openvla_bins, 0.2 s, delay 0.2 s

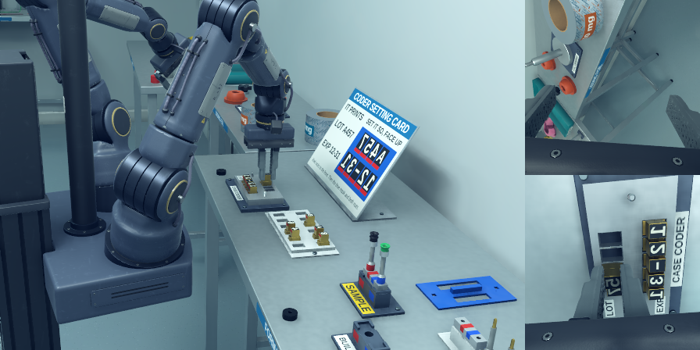R 12 -2 1550, -4 93 35, -97 5 -24, 15. L -214 -279 1813, 31 45 84, -65 75 -17, 110. Base. Camera 602, 4 -93 -36

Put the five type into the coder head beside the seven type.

127 131 129 128 128 128 19 128 128 128 128 128 128 255 128 128 128
